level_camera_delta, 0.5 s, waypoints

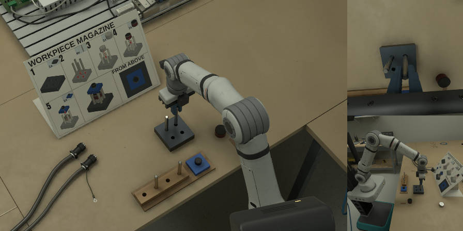R 44 1583 1066, 0 100 -1, 83 0 56, 11. Camera 1702, 2 84 55, 100 -2 0

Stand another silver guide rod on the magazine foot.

R500528499500500500489
